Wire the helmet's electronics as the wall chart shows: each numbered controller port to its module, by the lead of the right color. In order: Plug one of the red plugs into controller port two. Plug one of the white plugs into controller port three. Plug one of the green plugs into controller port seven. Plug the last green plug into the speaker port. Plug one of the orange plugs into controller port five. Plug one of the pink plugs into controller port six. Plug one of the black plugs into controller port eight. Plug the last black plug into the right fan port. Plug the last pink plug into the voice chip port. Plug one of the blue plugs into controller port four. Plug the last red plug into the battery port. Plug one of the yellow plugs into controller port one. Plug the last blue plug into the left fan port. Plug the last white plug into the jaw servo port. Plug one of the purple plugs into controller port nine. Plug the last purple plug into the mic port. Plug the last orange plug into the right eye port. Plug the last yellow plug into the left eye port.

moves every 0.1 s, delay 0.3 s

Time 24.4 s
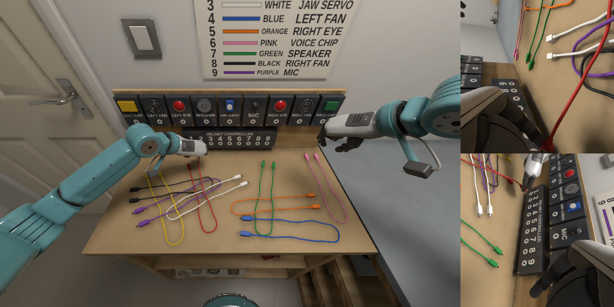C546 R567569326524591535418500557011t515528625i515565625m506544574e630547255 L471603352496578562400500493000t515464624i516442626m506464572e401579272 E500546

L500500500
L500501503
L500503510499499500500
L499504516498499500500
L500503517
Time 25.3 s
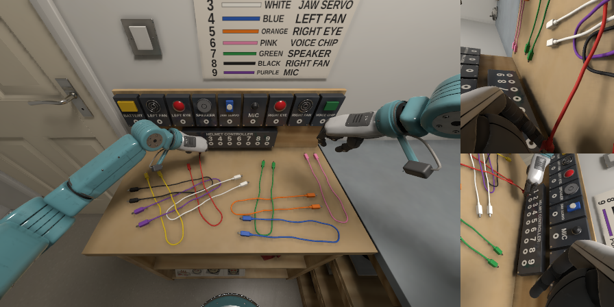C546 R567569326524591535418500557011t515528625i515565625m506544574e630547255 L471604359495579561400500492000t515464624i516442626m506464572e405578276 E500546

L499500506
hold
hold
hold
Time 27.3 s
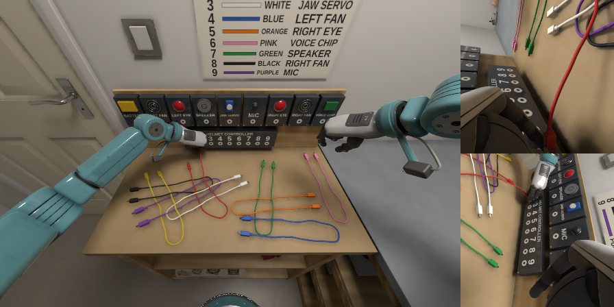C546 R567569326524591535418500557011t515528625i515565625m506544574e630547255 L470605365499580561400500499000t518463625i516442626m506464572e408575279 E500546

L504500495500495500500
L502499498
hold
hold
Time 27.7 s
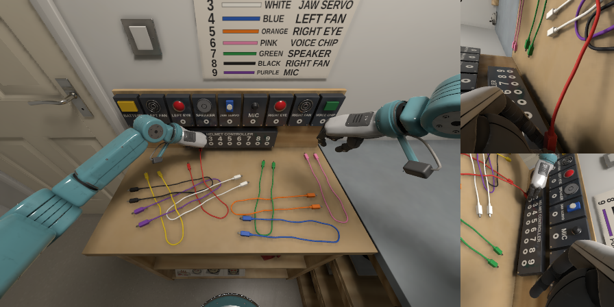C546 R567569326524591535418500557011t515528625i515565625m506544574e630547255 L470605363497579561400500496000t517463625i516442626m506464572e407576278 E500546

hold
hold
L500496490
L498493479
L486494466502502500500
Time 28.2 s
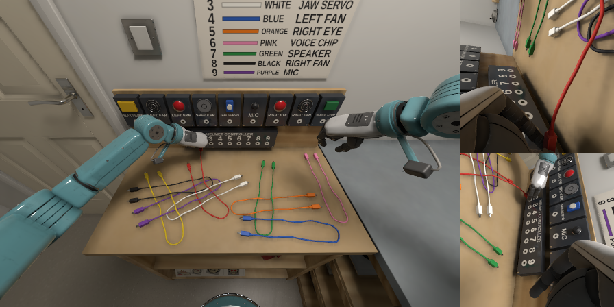C546 R567569326524591535418500557011t515528625i515565625m506544574e630547255 L470604363497579561400500495000t517463625i516442626m506464572e407576278 E500546

L473498457504504500500
L463503455506506500500
L459509458507506500500
L464519466505505500500
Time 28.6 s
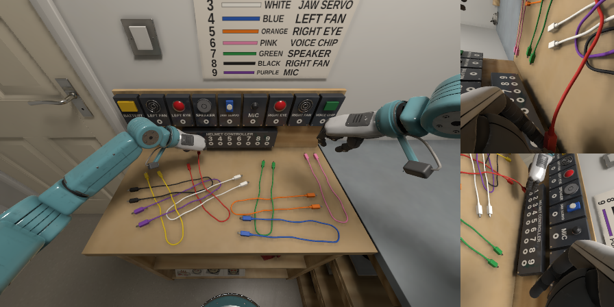C546 R567569326524591535417500557011t515528625i515565625m506544574e630547254 L467602352498578563400500497000t517463625i516442626m506464572e396577268 E500546

L474528475504504500500
L486527487502503500500
L495520495
L499511500
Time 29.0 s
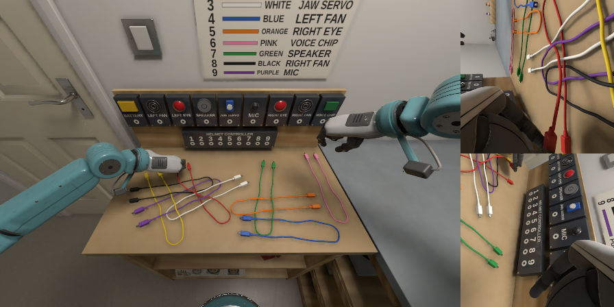C546 R568569326524591535417500556011t515528625i515565625m506544574e630547255 L452607336503572569400500504000t517463625i516442626m506464572e381573250 E500546

hold
hold
hold
Lt500490497i502510497
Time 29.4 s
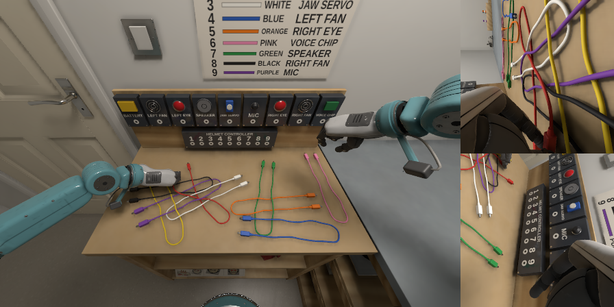C546 R567569326524591535418500557011t515528625i515565625m506544574e630547255 L449615334504571570400500506000t517463625i516442626m506464572e380574248 E500546

Lt500497499i501503499
Lt500501500i500499500
Lt500501500
Lt500502500i499499500
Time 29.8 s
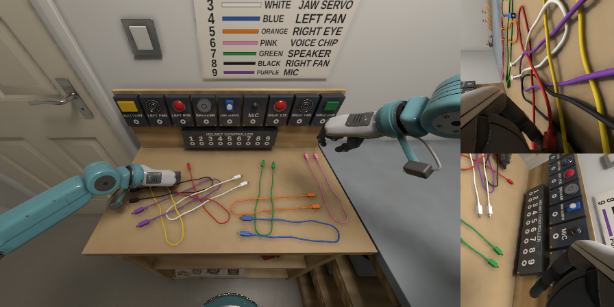C546 R567569326524591535418500557011t515528625i515565625m506544574e630547255 L449615334504572570400500506000t517464625i516441626m506464572e380574248 E500546

Lt500502500i499498500
Lt499506500i499495500m500499500
Lt499506499i500494499m500496501
Lt499504500i500497500
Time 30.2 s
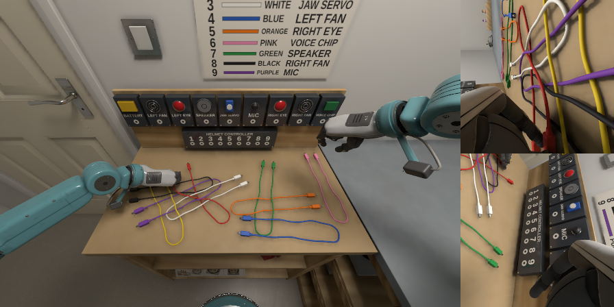C546 R567569326524591535418500557011t515528625i515565625m506544574e630547255 L449615334504572570400500506000t517466625i515439626m506464572e380574248 E500546

Lt499502500i500499500m501497499
Lm501498500
Lm500498500
L500499500
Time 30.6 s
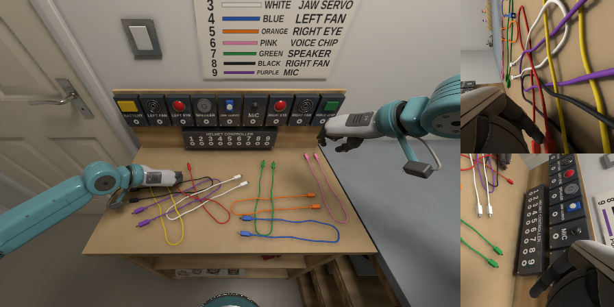C546 R567569326524591535418500557011t515528625i515565625m506544574e630547255 L449615334504572570400500506009t516472625i515434626m506461573e380574248 E500546

Lm500498501
hold
hold
L500499500m500499501
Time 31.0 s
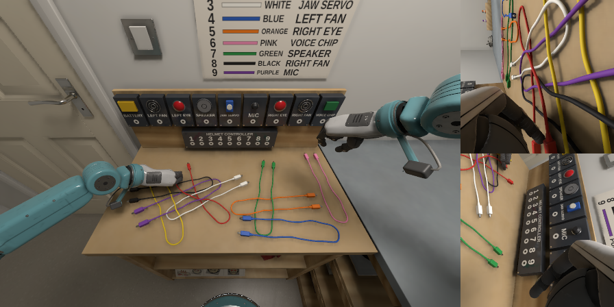C546 R567569326524591535418500557011t515528625i515565625m506544574e630547255 L449614334504572570400500506011t516472625i515434626m506459573e380574248 E500546

L500495500
L500489500
L500481500
L500476500
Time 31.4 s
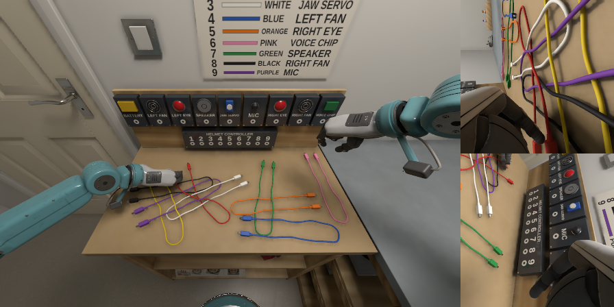C546 R567569326524591535418500557011t515528625i515565625m506544574e630547255 L449614334504572570400500506011t516472625i515434626m507457574e380574248 E500546

L500481500
L500488500
L500494500
hold
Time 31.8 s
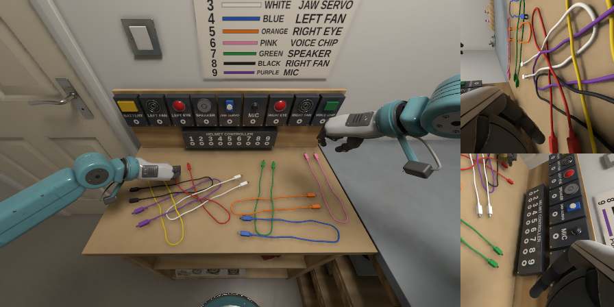C546 R567569326524591535418500557011t515528625i515565625m506544574e630547255 L449605334504572570400499506011t516472625i515434626m507457574e379571249 E500546

hold
L507497507498494500500
L514494514495487500500
L523492523491479499500
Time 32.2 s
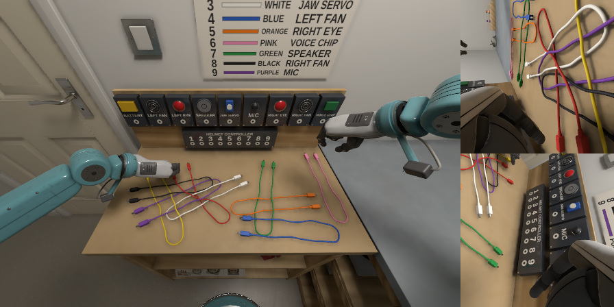C546 R567569326524591535418500557011t515528625i515565625m506544574e630547255 L449604334504572570400500506011t516472625i515434626m507457574e378570249 E500546

L526492527490474498500
L519500520493481499500
L508510508497492500500
L502510501
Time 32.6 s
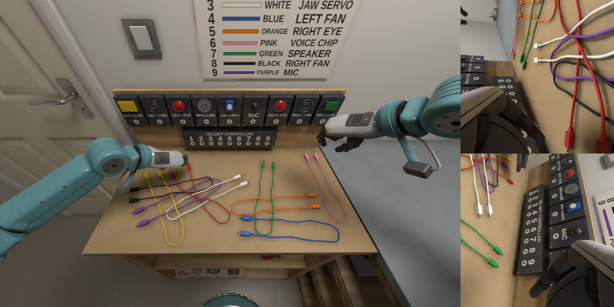C546 R567569326524591535418500557011t515528625i515565625m506544574e630547255 L457601342487579560402500479011t516472625i515434626m507457574e390578261 E500546

hold
hold
L500500500
L499500501500499500500
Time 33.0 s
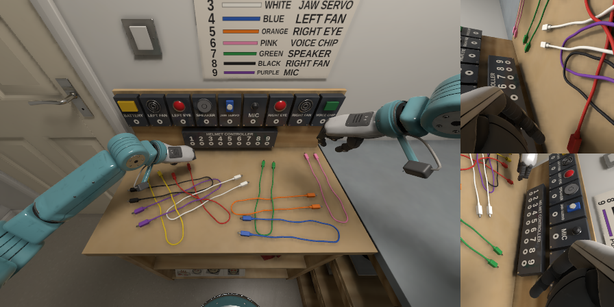C546 R567569326524591535418500557011t515528625i515565625m506544574e630547255 L459604344483581557404500472011t516472625i515434626m507457574e394580264 E500546

L495503507500497499500
L491506514499495499500
L489508517499494500500
L489508516500494500500
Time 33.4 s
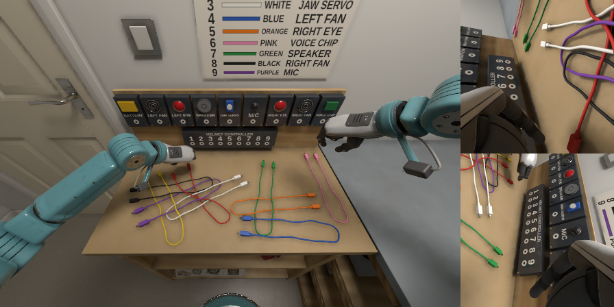C546 R567569326524591535418500557011t515528625i515565625m506544574e630547255 L458605346482581556405500470011t516472625i515434626m507457574e394580264 E500546

L494510510500496500500
L498512504
L500514500
L500515499
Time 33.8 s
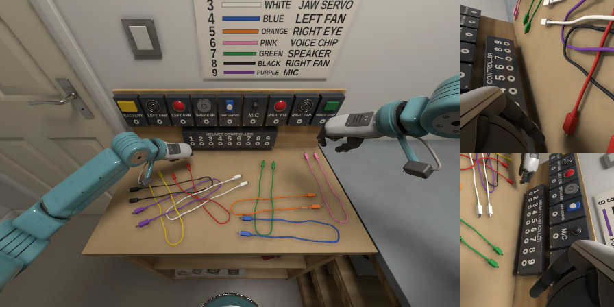C546 R568569326524591535418500557011t515528625i515565625m506544574e630547255 L454608352479581554407500463011t516472625i515434626m507457574e396581265 E500546

L500512500
L501508500
L506504495
L511501491
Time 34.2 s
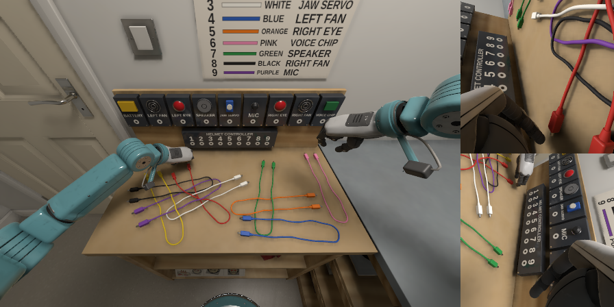C546 R567569326524591535418500557011t515528625i515565625m506544574e630547255 L454614352478581554407500463011t516472625i515434626m507457574e397583263 E500546

L512500489
L510500490
L507501490
L505501491
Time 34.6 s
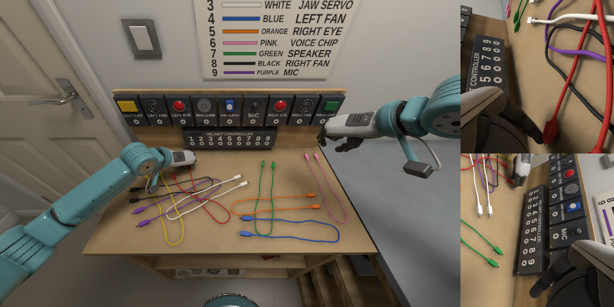C546 R567569326524591535418500557011t515528625i515565625m506544574e630547255 L458615349478581554407500463011t516472625i515434626m507457574e398585263 E500546

L502501494
hold
hold
hold
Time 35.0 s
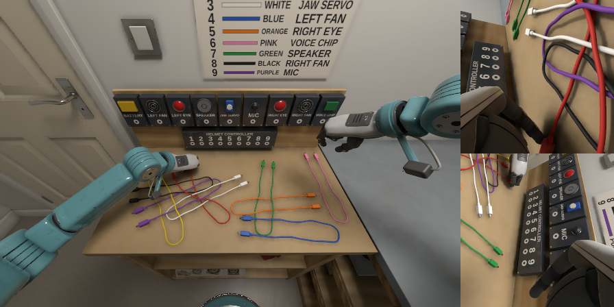C546 R567569326524591535418500557011t515528625i515565625m506544574e630547255 L460615345478581554407500463011t515472625i515434626m507457574e398586261 E500546

Lt500494500i501507500
hold
Lt500494500i501507500
Lt500495500i501508500
Lt500495500i501508500
Lt500495498i501508497
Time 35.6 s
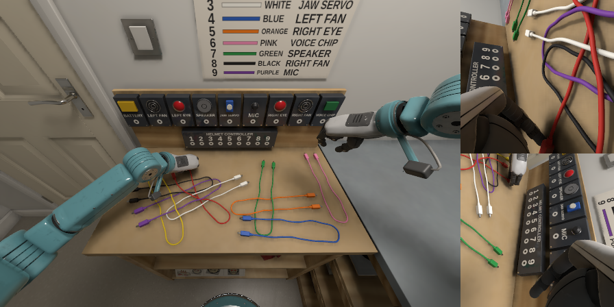C546 R567569326524591535418500557011t515528625i515565625m506544574e630547255 L460615345478581554407500463004t515467625i516439626m507457574e398586261 E500546

Lt501485494i502517492m500500498
Lt502477491i504523489m500500497
Lt502484494i503514494m500500497
Lt501487495i502513495m500500497
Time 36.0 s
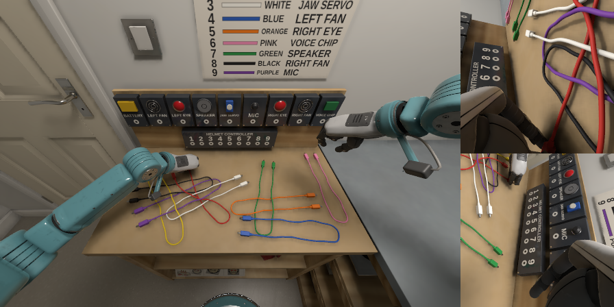C546 R567569326524591535418500557011t515528625i515565625m506544574e630547255 L460615345478581554407500463001t515466625i516443627m507457574e398586261 E500546

Lm500500497
Lt502487496m500500497
Lm500500497
Lm499505500
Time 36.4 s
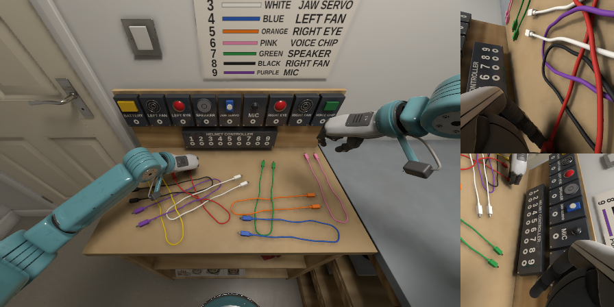C546 R567569326524591535418500557011t515528625i515565625m506544574e630547255 L460615345478581554407500463000t515465624i516444626m507457570e398586261 E500546

hold
hold
Lm500503503
Lm500503503
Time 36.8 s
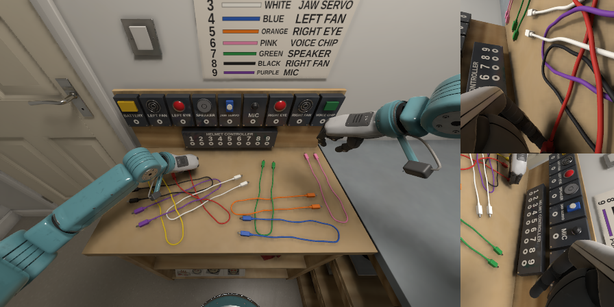C546 R567569326524591535418500557011t515528625i515565625m506544574e630547255 L460615345478581554407500463000t515465624i516444626m506461569e398586261 E500546

hold
hold
hold
hold
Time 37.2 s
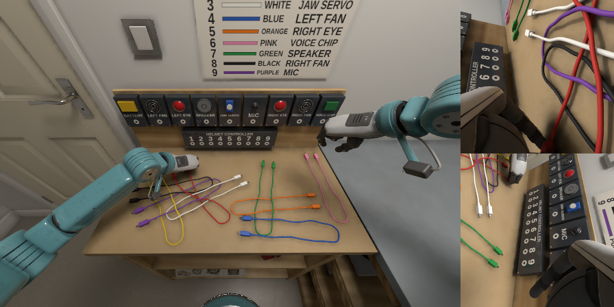C546 R567569326524591535418500557011t515528625i515565625m506544574e630547255 L460615345478581554407500463000t515465624i516444626m506464572e398586261 E500546

hold
L500490500
L502478500500501500500
L509465499501507500500
L518461499502514500500
L524475505503520501500
L526494512503521501500
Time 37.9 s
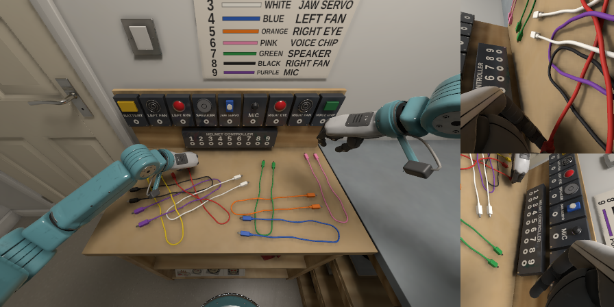C546 R567569326524591535418500557011t515528625i515565625m506544574e630547255 L461609345479581554407500464000t515465624i516444626m506464572e398583264 E500546

L517505516502514500500
L506508515
L500505509
hold
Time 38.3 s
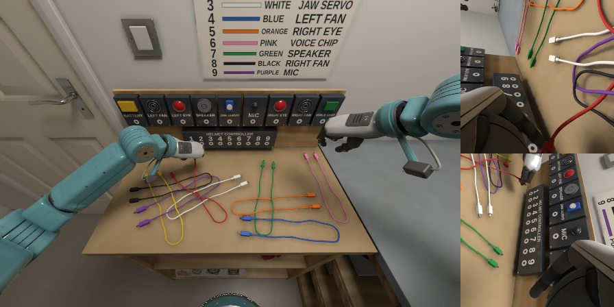C546 R567569326524591535418500557011t515528625i515565625m506544574e630547255 L471601348494579561400500491000t515465624i516444626m506464572e400579271 E500546

hold
hold
hold
hold
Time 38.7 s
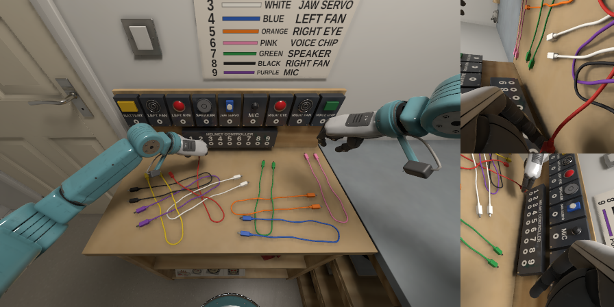C546 R567569326524591535418500557011t515528625i515565625m506544574e630547255 L471603351496579562400500493000t515465624i516444626m506464572e401579272 E500546

hold
hold
hold
hold
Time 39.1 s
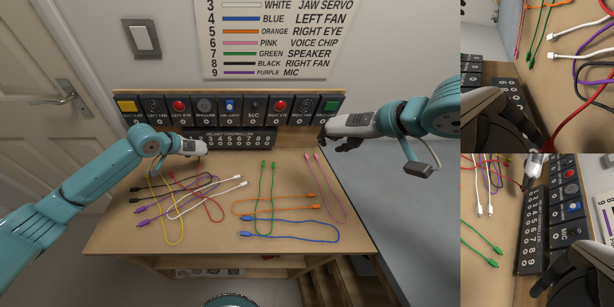C546 R567569326524591535418500557011t515528625i515565625m506544574e630547255 L471603351496579562400500493000t515465624i516444626m506464572e401579272 E500546

hold
L500503508498499500500
L499505516496499500500
L500504518
L500501516
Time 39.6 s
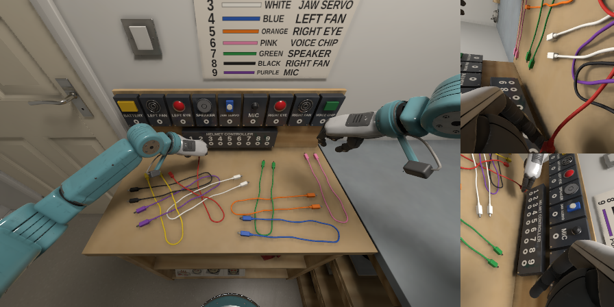C546 R568569326524591535418500557011t515528625i515565625m506544574e630547255 L471603353495579561400500492000t515465624i516444626m506464572e402579273 E500546

L500500512
L499500510
L499500508
L499499507
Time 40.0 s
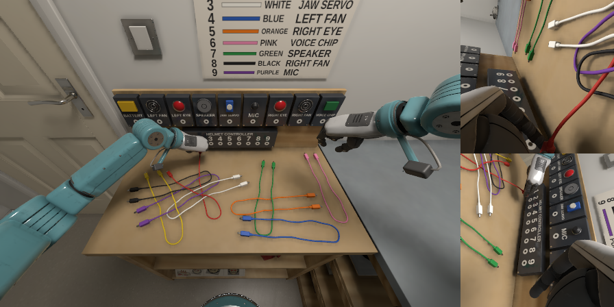C546 R568569326524591535418500557011t515528625i515565625m506544574e630547255 L471604359495581559400500492000t515465624i516444626m506464572e406577277 E500546

hold
L499500503500499500500
hold
hold
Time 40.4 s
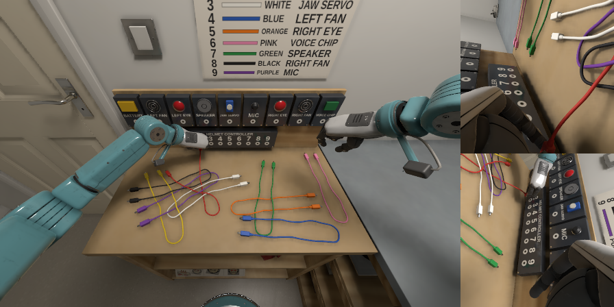C546 R567569326524591535418500557011t515528625i515565625m506544574e630547255 L471604362495581559400500492000t516465624i516444626m506464572e407577278 E500546

L498500502
hold
hold
hold
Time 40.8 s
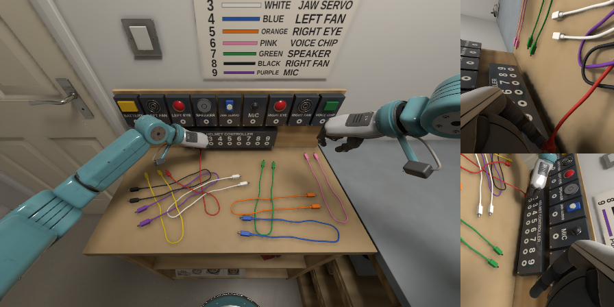C546 R567569326524591535418500557011t515528625i515565625m506544574e630547255 L471604362495581558400500491000t517465624i516444626m506464572e407577278 E500546

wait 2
L499500496
L499500491
L500501489499502500500
L500500491499504500500
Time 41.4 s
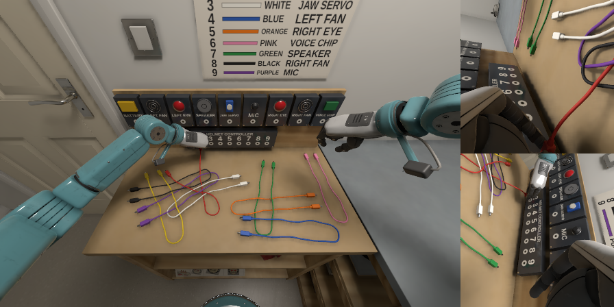C546 R567569326524591535418500557011t515528625i515565625m506544574e630547255 L471604361495581559400500491000t516465624i516444626m506464572e407577278 E500546

L501500492499504500500
L501500493498504500500
hold
hold
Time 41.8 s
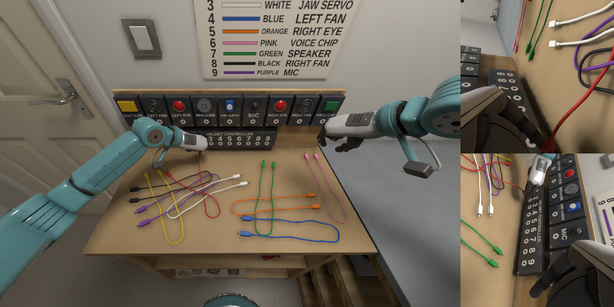C546 R567569326524591535418500557011t515528625i515565625m506544574e630547255 L471604357497581558400500494000t516465624i516444626m506464572e405577276 E500546

hold
hold
L500500505502499500500
L501500510504498500500
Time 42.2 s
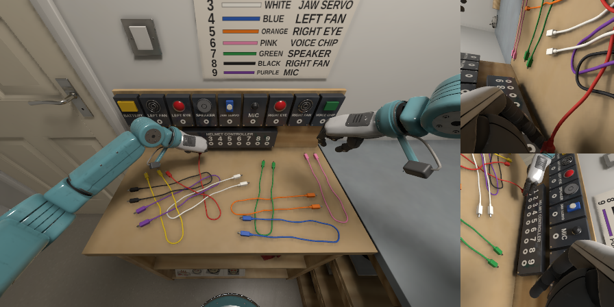C546 R567569326524591535418500557011t515528625i515565625m506544574e630547255 L471604356498582557400500497000t516465624i516444626m506464572e404577276 E500546

L501501511503498500500
L500500510
L499500509
L499499507
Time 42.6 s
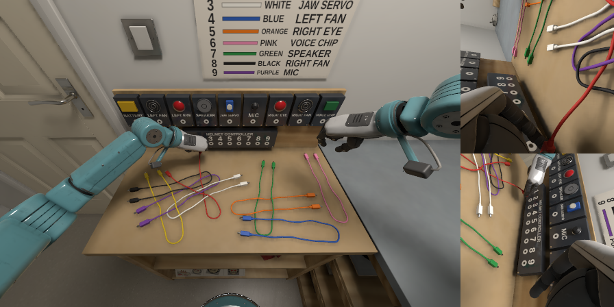C546 R567569326524591535418500557011t515528625i515565625m506544574e630547255 L471605359497580559400500496000t516465624i516444626m506464572e406577277 E500546

L499500504
hold
hold
L498500504501502500500
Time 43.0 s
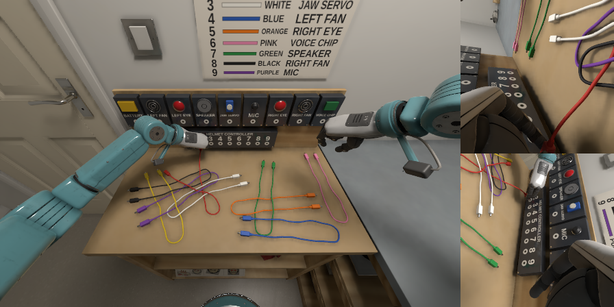C546 R567569326524591535418500557011t515528625i515565625m506544574e630547255 L471604362497580560400500495000t516465624i516444626m506464572e407576278 E500546

L497500506501504500500
hold
L497500504500501500500
L498500504
